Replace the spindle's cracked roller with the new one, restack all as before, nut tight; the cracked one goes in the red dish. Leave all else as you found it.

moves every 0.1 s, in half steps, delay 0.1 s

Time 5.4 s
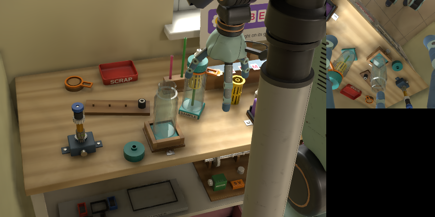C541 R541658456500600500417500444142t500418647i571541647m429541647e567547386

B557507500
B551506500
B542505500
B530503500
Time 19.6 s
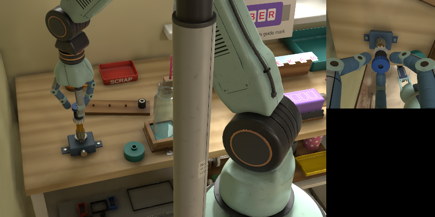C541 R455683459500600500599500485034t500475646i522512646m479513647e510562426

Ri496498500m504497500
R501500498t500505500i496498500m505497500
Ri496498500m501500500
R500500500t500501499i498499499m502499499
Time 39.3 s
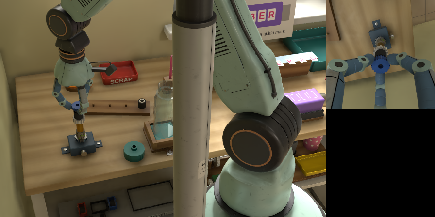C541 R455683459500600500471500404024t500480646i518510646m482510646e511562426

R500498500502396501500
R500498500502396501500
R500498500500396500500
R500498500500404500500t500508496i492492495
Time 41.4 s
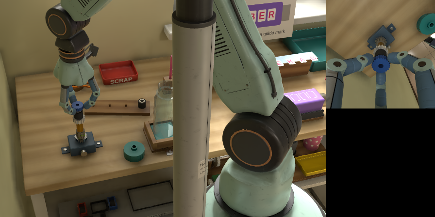C541 R455682459500600500548500412028t500478646i520510646m481511646e511562426

R500500500500608500500t500498500i501501500m498501500
R500500500498608499500i501501500m498501500
R500502500498608499500
R502502501500608500500i501501500
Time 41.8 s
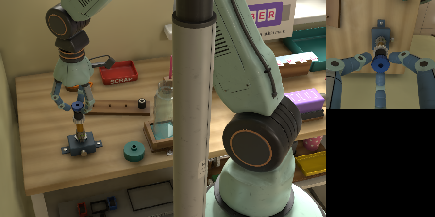C541 R455682459500600500461500408034t500475646i522512646m478512646e511562426

R500500500500608500500t500499500
R500498500499608502500
R500500500499608502500
R500500500498608499500
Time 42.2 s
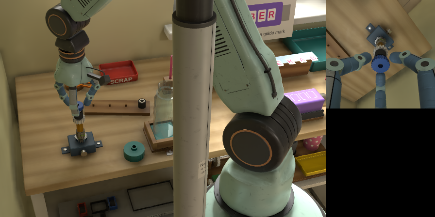C541 R455682459500600500410500456036t500474646i523513646m478513646e511562426

R500500500498610499500
R500500500500608500500
R500500500500606500500
R500500500500608500500
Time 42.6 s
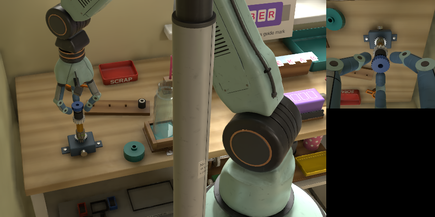C541 R455682459500600500410500544036t500474646i523513646m478513646e511562426

R500500500500610500500
R500500500499608502500
R500500500499608502500
R500500500498606499500
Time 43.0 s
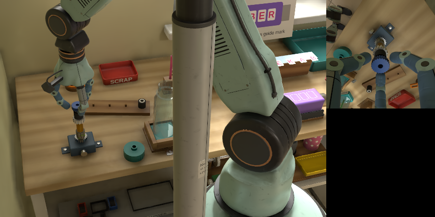C541 R455682459499600500470500595036t500474646i523513646m478513646e511562426

R500500500498608499500
R500500500500608500500
R500500500500608500500
R500500500500608500500
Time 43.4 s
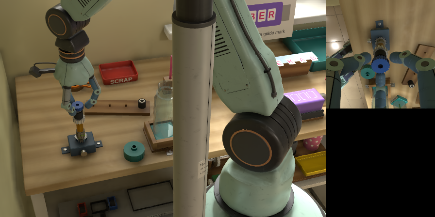C541 R455682459500600500539500592036t500474646i523513646m478513646e511562426

R500500500500608500500
R500500500500608500500
R500500500500608500500
R500500500500602500500
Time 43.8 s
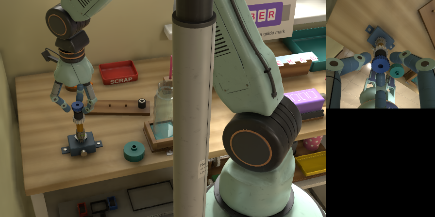C541 R455682459500600500594500535036t500474646i523513646m478513646e511562426

R500500500500564500500
hold
hold
hold
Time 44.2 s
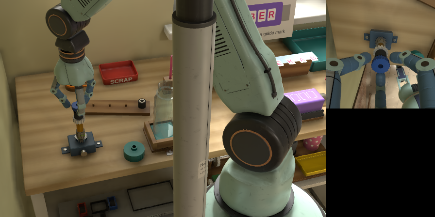C541 R455682459500600500599500487036t500474646i523513646m478513646e511562426

hold
hold
hold
R500502500
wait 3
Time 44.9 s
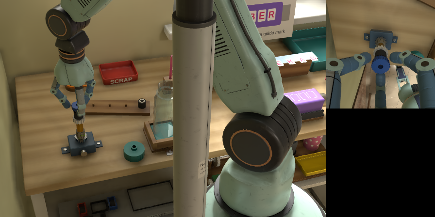C541 R455683459500600500599500487036t500474646i523513646m478513646e511562426

Rt500504500i496498500m504498500
R501498498
Rm504498500
Rt500504500i496498500m504498500
Rt500504500i496498500m504498500
Rt500499500i499500500m504498500
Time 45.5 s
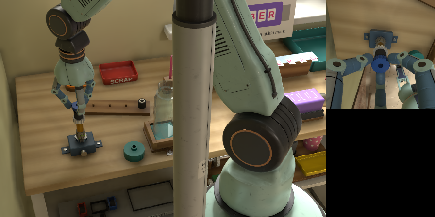C541 R455682458500600500599500487027t500478646i519511647m482511647e511562426

Rt500501499i497499498m503498498
Rt500505497i493496496m507496496
Rt500508497i490494495m509495495
Rt500506498i493496497m507496497
R499500502500488500500
R499498502500466500500
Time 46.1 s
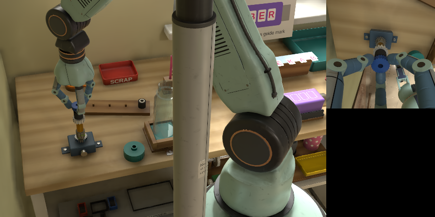C541 R455683458500600500599500488024t500479646i518510646m483510646e511562426

R500498500500440500500
R500500500500414500500i494495497
R500500500500400500500
R500498500500396500500i494494497m508496496
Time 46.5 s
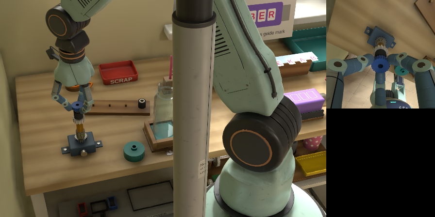C541 R455683459500600500592500539025t500479646i517511646m483509646e511562426

R500498500500396500500t500506498i492494497m510496496
R500500500500396500500t500507497i491493496m511495495
R500500500500396500500
R500500500500396500500i491493495
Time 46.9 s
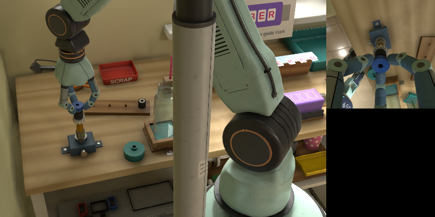C541 R455682459500600500529500596024t500480646i517510646m483510646e511562426

R500498500500396500500t500507497
R500498500500396500500
R500500500500394500500
R501500498500396500500
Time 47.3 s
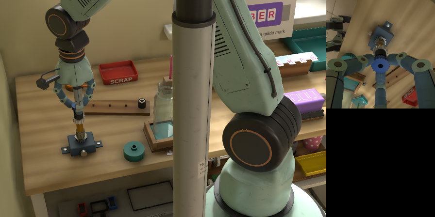C541 R455682459500600500453500588024t500480646i517510646m483510646e511562426

R501498498500396500500
R500498500500396500500
R500500500500394500500
R501498498500396500500
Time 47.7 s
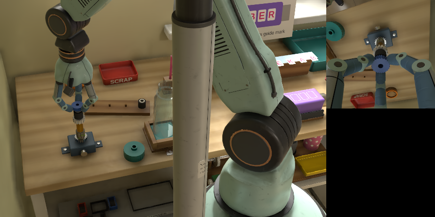C541 R455682459500600500408500539024t500480646i517510646m483510646e511562426

R501498498500396500500
R501500498500396500500
R501498498500396500500
R501498498500396500500
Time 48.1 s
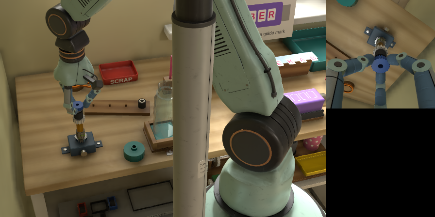C541 R455682459500600500412500453024t500480646i517510646m483510646e511562426

R500500500500396500500
R500498500500396500500
R501498498502396501500
R500498500502396501500i492492495m512495494
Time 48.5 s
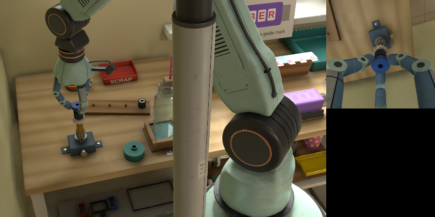C541 R455682459500600499461500408024t500480646i517510646m483510646e511562426

R500498500500396500500
R500498500500396500500
R502500501500396500500
R502500501502396501500i490494495m509494495
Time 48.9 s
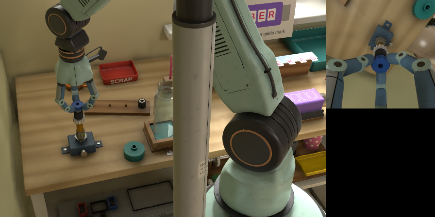C541 R455682458500600499537500407024t500479646i519509646m484510646e511562426

R500498500502418501500
R500494500500460500500
R502494501
R500496500500500500500
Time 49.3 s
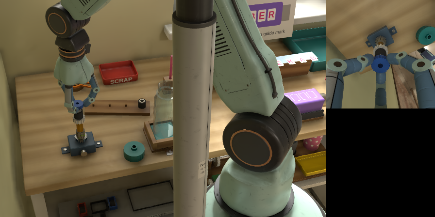C541 R455681458500600500575500434024t500479646i518509646m484510646e512561426

hold
R500500500
hold
R500496500
R500488500
